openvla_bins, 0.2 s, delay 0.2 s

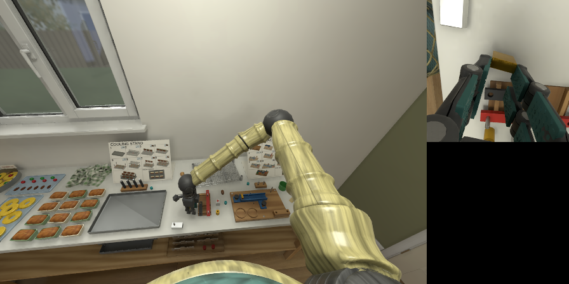R -123 380 813, 0 80 60, 13 -60 79, 28. Base. Camera 864, 0 -80 -60

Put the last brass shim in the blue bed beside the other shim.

156 109 124 129 124 125 45 128 128 128
